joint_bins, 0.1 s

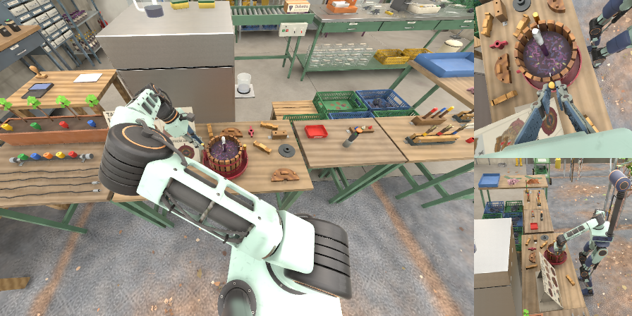R joints -80 65 -55 71 29 76 110, 432 381 968, 9 -39 -92, -98 -20 -1, 15. Torso joints 415. Base. Camera -9 145 1540, 56 8 -82, 14 -99 0

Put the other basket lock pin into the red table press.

128 130 129 129 129 126 128 0 128 128 128 128
